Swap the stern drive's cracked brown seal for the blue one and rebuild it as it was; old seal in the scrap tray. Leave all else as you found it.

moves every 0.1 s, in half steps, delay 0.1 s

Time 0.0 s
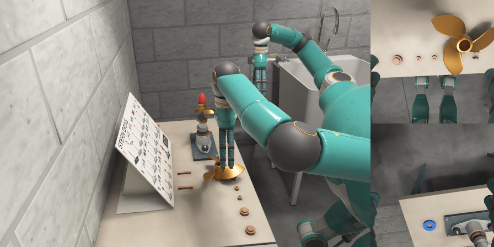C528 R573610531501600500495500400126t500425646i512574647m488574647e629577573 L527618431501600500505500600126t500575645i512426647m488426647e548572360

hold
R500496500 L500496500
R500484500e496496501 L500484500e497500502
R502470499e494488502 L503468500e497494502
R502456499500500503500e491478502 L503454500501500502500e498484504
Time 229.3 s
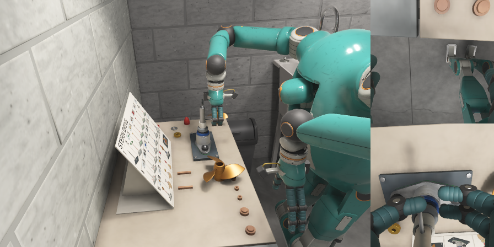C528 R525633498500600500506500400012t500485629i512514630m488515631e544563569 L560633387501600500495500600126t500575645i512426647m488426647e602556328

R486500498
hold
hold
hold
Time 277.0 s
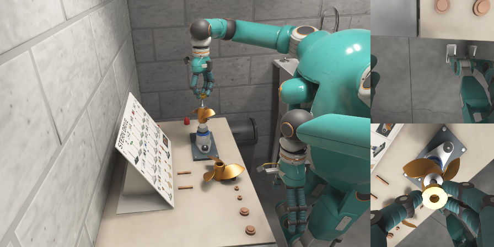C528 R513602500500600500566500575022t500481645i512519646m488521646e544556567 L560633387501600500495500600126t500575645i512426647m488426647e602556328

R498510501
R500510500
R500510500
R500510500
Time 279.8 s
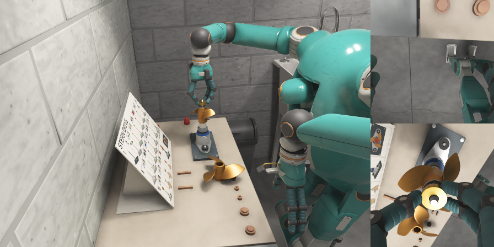C528 R513609501499600500591500542022t500480645i512518646m488520646e544559568 L560633387501600500495500600126t500575645i512426647m488426647e602556328

R501506504499620498500e502492503
R501506504499620498500
R501506504499620498500
R502506503499620498500
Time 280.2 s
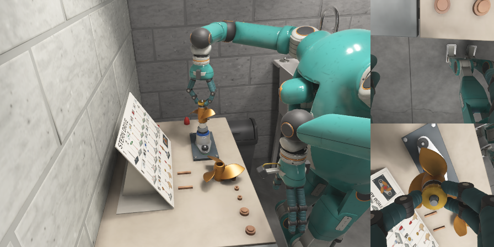C528 R513609501500600500591500458022t500481645i512518646m488521646e544558568 L560633387501600500495500600126t500575645i512426647m488426647e602556328

R502506503500620500500
R502506503500620500500e502490503
R502506503500620500500
R502506503499618498500
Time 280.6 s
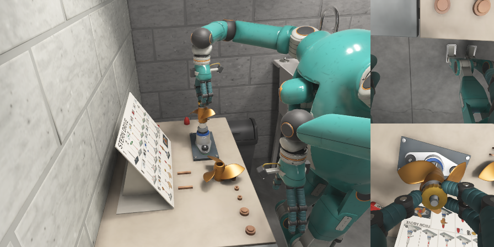C528 R514609501500600500526500403022t500481645i512518646m488521646e544557569 L560633387501600500495500600126t500575645i512426647m488426647e602556328

R502504503499620498500
R504504502499620498500
R503504500500620500500e503490500
R503504500499620498500
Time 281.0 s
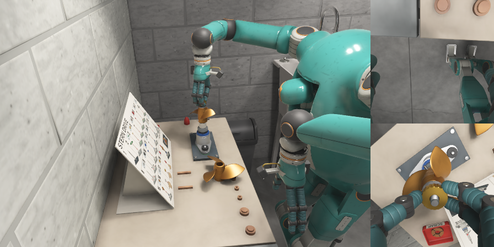C528 R514609501500600500443500418022t500481645i512519646m488521646e545556569 L560633387501600500495500600126t500575645i512426647m488426647e602556328

R503504500497618500500
R500504500499620498500
R500504500499620498500e499490498
R500504500499620498500
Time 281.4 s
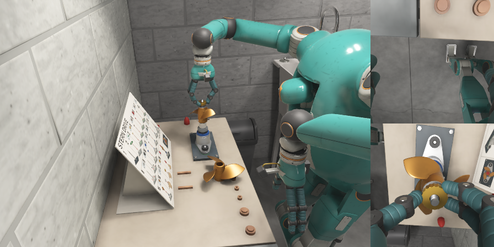C528 R514609500500600500400500490022t500481645i512519646m488521646e545554568 L560633387501600500495500600126t500575645i512426647m488426647e602556328

R500504500499620498500
R500504500499620498500
R498504501499622498500
R498504501499620498500e502490499
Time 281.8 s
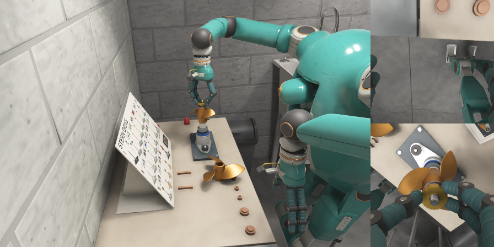C528 R513609500500600500428500570022t500481645i512519646m488521646e544553568 L560633387501600500495500600126t500575645i512426647m488426647e602556328

R500504503500616500500
R500504503500598500500
R500504503499574498500
R501504502499542498500
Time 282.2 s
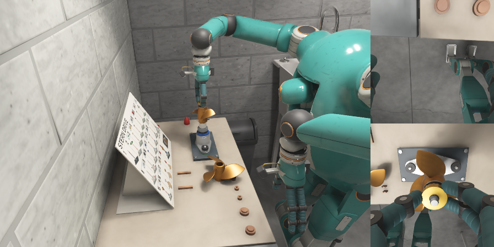C528 R513610500500600500490500600022t500481645i512519646m488521646e545551567 L560633387501600500495500600126t500575645i512426647m488426647e602556328

hold
hold
R501504502500500500500
R500500500
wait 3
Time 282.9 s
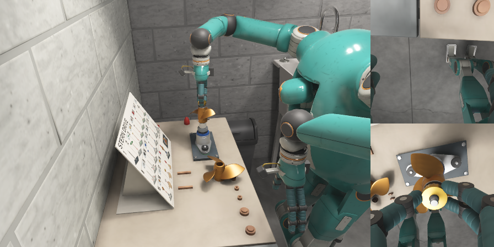C528 R513609500500600500509500600022t500481645i512519646m488521646e545551567 L560633387501600500495500600126t500575645i512426647m488426647e602556328

R501502502500498500500t500517493i500487495m500486495
R501504502500492500500t500507498i500494499m500494499
R503504500500474500500t500499500i500501500m500501500
R503504500500452500500t500498500i500502500m500502500
R504504502501420502500t500498500i500503500m500503500
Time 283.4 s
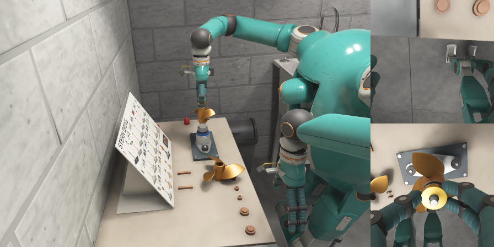C528 R513609500500600500500500600024t500479645i512520646m488521646e545551568 L560633387501600500495500600126t500575645i512426647m488426647e602556328

R504504502503394500500t500497500i500504500m500504500
R501500502503382500500t500497500
R501500502501378502500m500501500e501502502
R502500503500380500500t500498500i500502500
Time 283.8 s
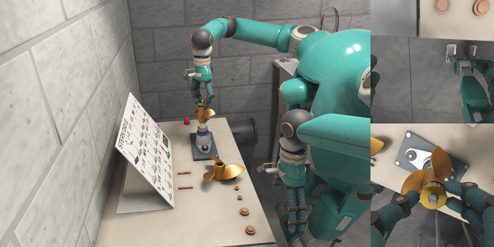C528 R514610500500600501435499576032t500476645i512523646m488525646e544553568 L560633387501600500495500600126t500575645i512426647m488426647e602556328

R502498503502380499500t500498500i500502500m500501500
R500500503503380500500
R498500501501380502500
R500500500501380502500t500499500i500501500e500504500
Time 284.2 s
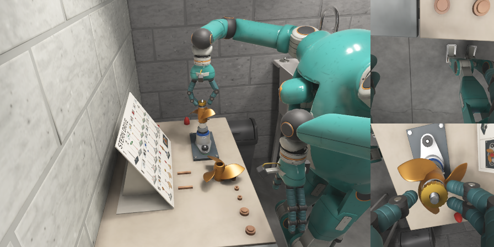C528 R514610501500600500400500509035t500474645i512525646m488526646e545555569 L560633387501600500495500600126t500575645i512426647m488426647e602556328

R500500500503380500500
R498500501503380500500
R498502501502380499500
R498500501503380500500e500502500
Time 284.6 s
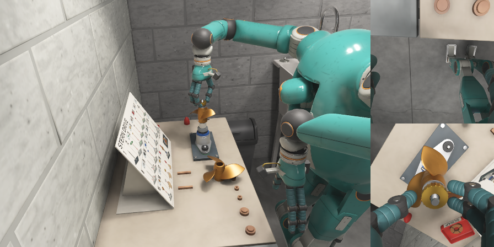C528 R514610501500600500438500421037t500472645i512526646m488526646e545556569 L560633387501600500495500600126t500575645i512426647m488426647e602556328

R498500501501378502500
R497500500501378502500
R497502500503380500500
R499500498503380500500
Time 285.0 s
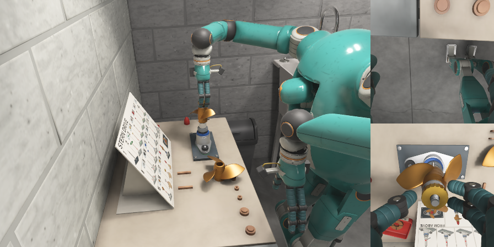C528 R513610501499600500523500403037t500472645i512526646m488526646e545557569 L560633387501600500495500600126t500575645i512426647m488426647e602556328

R500498500503380500500e499500498
R500500500503380500500
R499500498502378499500
R500500497502378499500
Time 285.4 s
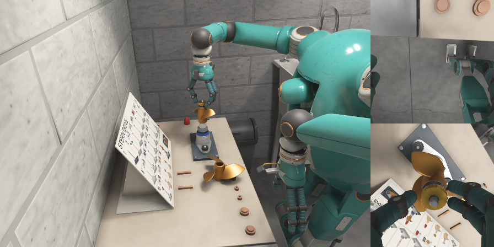C528 R513610501499600500589501455037t500472645i512526646m488526646e544558568 L560633387501600500495500600126t500575645i512426647m488426647e602556328

R500500497501380502500e500502500
R502500499501380502500
R500500500501384502500
R500502500502402499500
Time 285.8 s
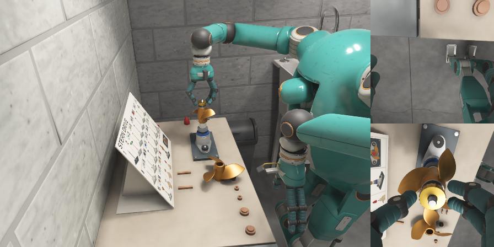C528 R513610501500600500595500531037t500472645i512526646m488526646e544559568 L560633387501600500495500600126t500575645i512426647m488426647e602556328

R500500500502426499500
R502500499500460500500
hold
R500500500500498500500
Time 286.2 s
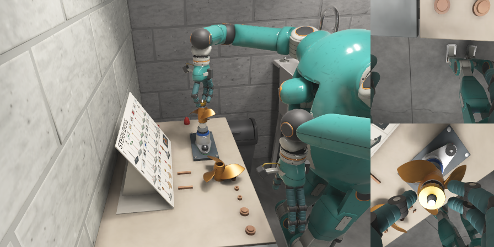C528 R513610500500600500556500583037t500472645i512526646m488526646e544561568 L560633387501600500495500600126t500575645i512426647m488426647e602556328

hold
hold
R500500500500504500500t500504500i500496500m500497500
Rt500505500m500496500
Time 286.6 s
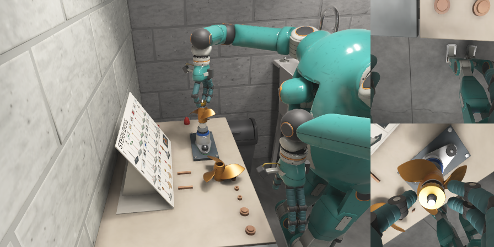C528 R513610500500600500555500584037t500472645i512526646m488526646e544561568 L560633387501600500495500600126t500575645i512426647m488426647e602556328

R500500500500506500500i500496500
R500500500500510500500t500502500i500496500m500496500
R498500501500526500500t500499500i500496500m500496500
R498500501500548500500t500499500i500496500e501490502
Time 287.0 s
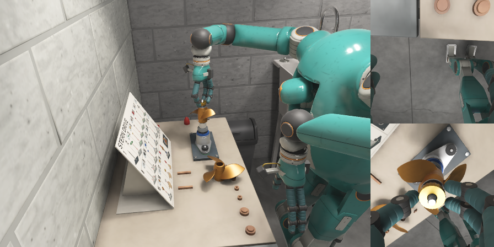C528 R513610500500600500558500581030t500476646i512522646m488523646e544561568 L560633387501600500495500600126t500575645i512426647m488426647e602556328

R498500501498580501500t500504499i500498500m500499500
R500500500498606501500t500513496i500493498m500493498
R500500500499616498500t500520492i500487495m500487495
R500500500499620498500t500521491i500486494m500484494
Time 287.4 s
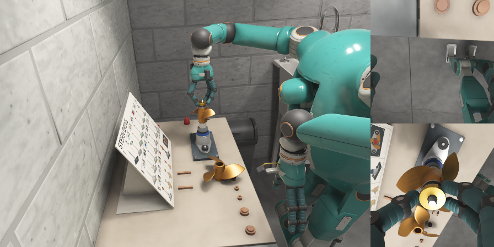C528 R513610501499600500592501539025t500478645i512519646m488521646e544559568 L560633387501600500495500600126t500575645i512426647m488426647e602556328

R501500502497620500500t500520492i500485494m500484494e501490502
R501498502498620501500
R500498500499620498500
R500498500499620498500
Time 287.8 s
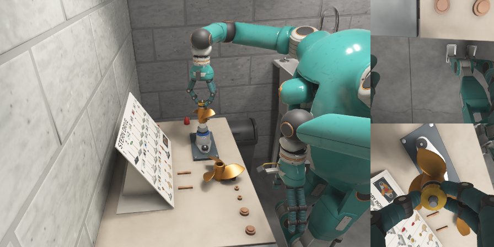C528 R513610501500600500589500454022t500480644i512518646m488520646e544558568 L560633387501600500495500600126t500575645i512426647m488426647e602556328

R501498502498620501500
R501498502498622501500e504488502
R500498503497622500500
R498498501497622500500
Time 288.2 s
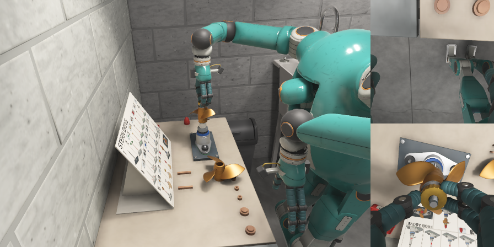C528 R514610501499600500521500402022t500480644i512518646m488520646e544557568 L560633387501600500495500600126t500575645i512426647m488426647e602556328

R498498501499620498500
R500498503499622498500e500490500
R500498503497620500500
R500498503498620501500
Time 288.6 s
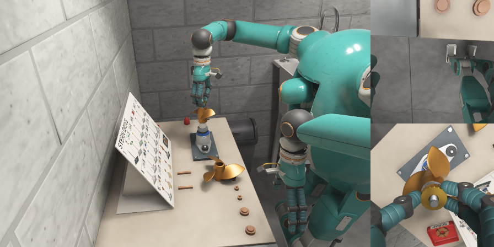C528 R514610501500600500447500416022t500480644i512518646m488520646e544556568 L560633387501600500495500600126t500575645i512426647m488426647e602556328

R500498503500620500500
R500498503499622498500e502488499
R500498503499622498500
R500498503497622500500
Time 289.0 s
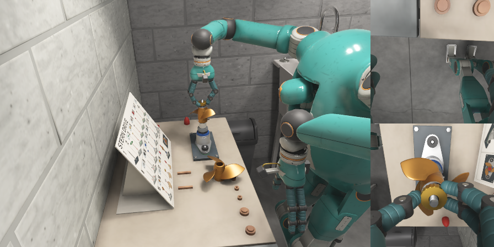C528 R514610500500600500400500498022t500480644i512518646m488520646e544555568 L560633387501600500495500600126t500575645i512426647m488426647e602556328

R500498503500620500500
R501498504500622500500e503488500
R502498503499620498500
R502498503497616500500
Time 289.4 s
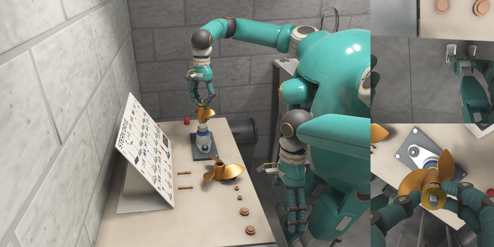C528 R513610500500600500436499577022t500480644i512518646m488520646e544553568 L560633387501600500495500600126t500575645i512426647m488426647e602556328

R502498503499598498500
R502498503500574500500
R503498500500542500500
hold
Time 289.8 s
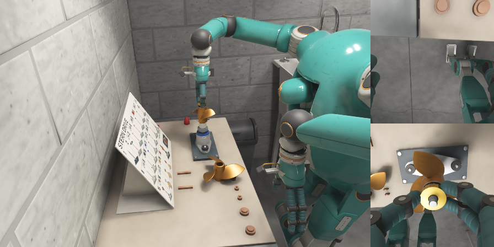C528 R513610500500600500502500600022t500479645i512518646m488520646e545552568 L560633387501600500495500600126t500575645i512426647m488426647e602556328

R504498502
hold
R500500500500500500500
hold
hold
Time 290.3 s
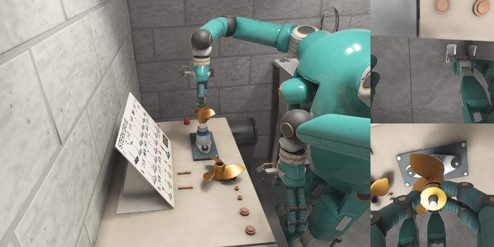C528 R513610500499600500509500600022t500480645i512518646m488520646e545552568 L560633387501600500495500600126t500575645i512426647m488426647e602556328

hold
R503498500500496500500t500516494i500487495m500486495
R504498502502492499500t500507498i500495498m500494498
R504498502502474499500t500499500i500501500m500501500
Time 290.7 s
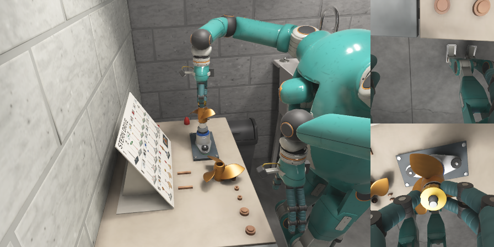C528 R513610500499600500508500600022t500479645i512518646m488520646e545552568 L560633387501600500495500600126t500575645i512426647m488426647e602556328

R503498500500452500500t500499500i500502500m500502500
R503498500500420500500t500498500i500503500m500503500
R504500502503394500500t500497500i500503500m500504500
R503500500503382500500i500503500m500503500
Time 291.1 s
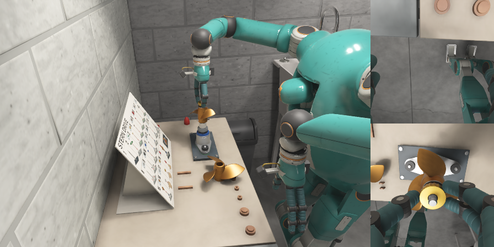C528 R513610500500600500473500596028t500476645i512521646m488522646e545553568 L560633387501600500495500600126t500575645i512426647m488426647e602556328

R503500500503378500500e501502502
R501500502501378502500i500503500m500501500
R500500503500380500500t500499500m500501500
R500500503502380499500i500502500m500501500
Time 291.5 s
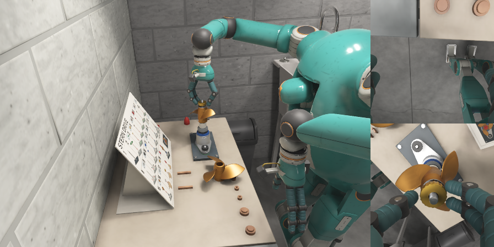C528 R514610501500600501414499551033t500474645i512523646m488524646e545554568 L560633387501600500495500600126t500575645i512426647m488426647e602556328

R500500500503380500500t500499500i500502500m500501500
R500500500501378502500t500499500e500502500
R498500501501378502500
R498498501503380500500
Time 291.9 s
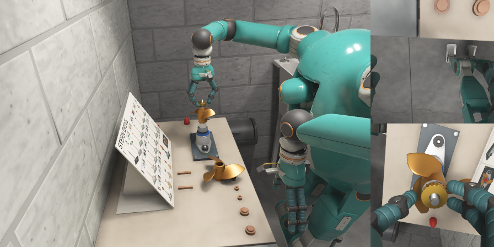C528 R514610501500600500411500455036t500473645i512526646m488526646e545556569 L560633387501600500495500600126t500575645i512426647m488426647e602556328

R498500501503380500500
R498500501503380500500
R498500501503380500500e500500500
R499498498502380499500
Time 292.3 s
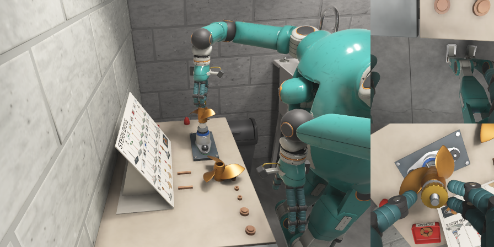C528 R513610501500600500478500402036t500473645i512526646m488526646e544558568 L560633387501600500495500600126t500575645i512426647m488426647e602556328

R499498498500378500500
R499500498500378500500
R498502501503380500500
R500500500503380500500e499500498
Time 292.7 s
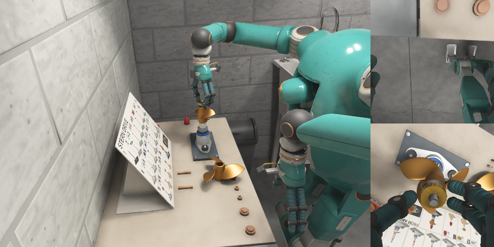C528 R513610501500600500562500422036t500473645i512526646m488526646e544559568 L560633387501600500495500600126t500575645i512426647m488426647e602556328

R499500498501380502500
R499498498501378502500
R500500497501380502500
R500500497501380502500
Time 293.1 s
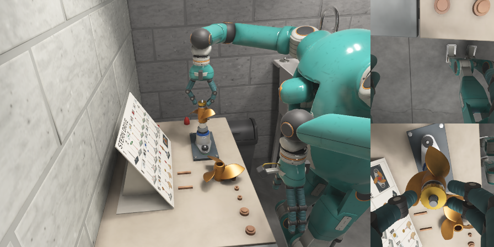C528 R513610501500600500600500499036t500473645i512526646m488526646e544560568 L560633387501600500495500600126t500575645i512426647m488426647e602556328

R502500499503382500500e499500498
R502500499503400500500
R500500500500426500500
R500500500500458500500
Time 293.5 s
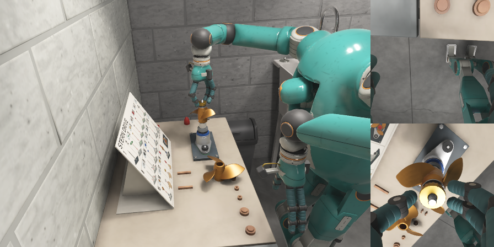C528 R513610500500600500569500572036t500473645i512526646m488526646e544560568 L560633387501600500495500600126t500575645i512426647m488426647e602556328

hold
hold
hold
R500500500500502500500t500504500i500496500m500496500
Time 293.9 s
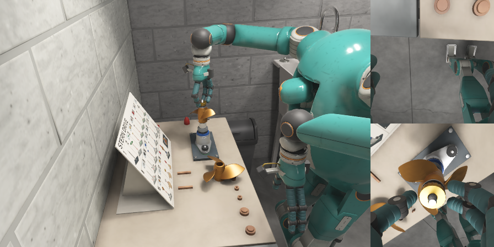C528 R513610500500600500554500584036t500473645i512526646m488526646e544561568 L560633387501600500495500600126t500575645i512426647m488426647e602556328

R500500500500504500500
R500500500500506500500t500504500
R500500500500510500500t500504500i500496500m500496500
R500500500500526500500t500499500i500496500
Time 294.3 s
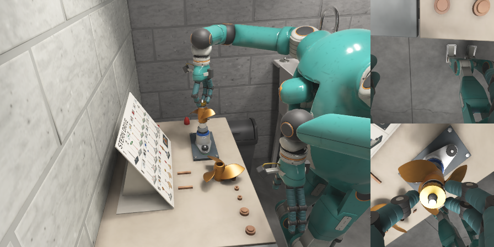C528 R513610500500600500557500582029t500476645i512523646m488522646e544561568 L560633387501600500495500600126t500575645i512426647m488426647e602556328

R501500502500548500500t500499500i500496500m500496500
R500500503499580498500t500505499i500499500m500498500
R498500501497604500500t500514496i500493498m500492498e501492502
R498500501497618500500t500521492i500488495m500487495
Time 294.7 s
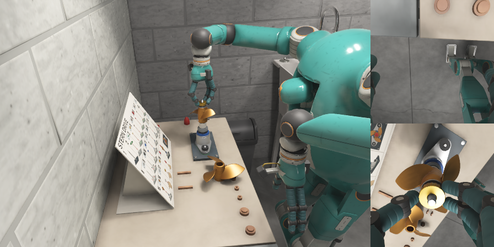C528 R513610500500600500587500549026t500477645i512520646m488520646e544561568 L560633387501600500495500600126t500575645i512426647m488426647e602556328

R501500502499620498500t500521492i500486495m500484494
R502500503499620498500t500521492i500485495m500483494
R502500503500620500500e501490502
R502500503500622500500
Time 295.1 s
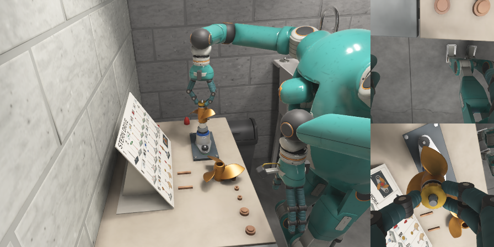C528 R513610501500600500593500464023t500479645i512519646m488520646e544560568 L560633387501600500495500600126t500575645i512426647m488426647e602556328

R502500503497620500500
R502500503497620500500
R502500503499620498500e501492502
R503500500499620498500
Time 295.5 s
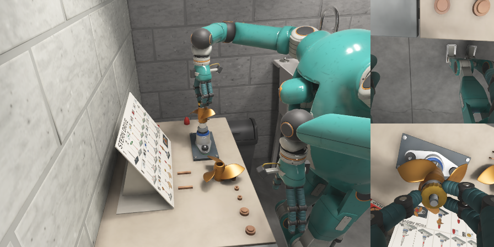C528 R513610501500600500532500405023t500480645i512519646m488520646e544558569 L560633387501600500495500600126t500575645i512426647m488426647e602556328

R503500500499620498500t500518493
R503500500497620500500
R503502500497620500500e503490500
R501502502499622498500t500517493i500486495m500484494
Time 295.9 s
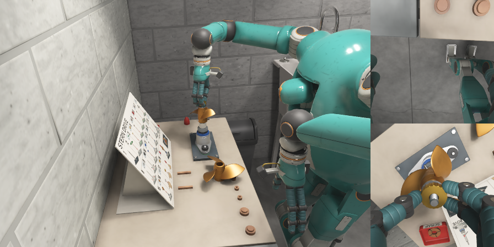C528 R514610501500600500447500415023t500480645i512519646m488520646e544557569 L560633387501600500495500600126t500575645i512426647m488426647e602556328

R501500502499620498500
R501502502500620500500
R501502502500622500500
R501500502499620498500e500490500
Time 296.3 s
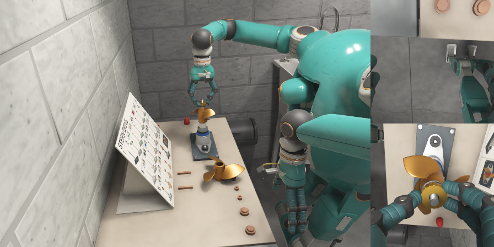C528 R514610500500600500401500488023t500480645i512520646m488520646e545556568 L560633387501600500495500600126t500575645i512426647m488426647e602556328

R501502502497620500500
R501502502498620501500
R501502502499622498500
R500502503499620498500e502490499
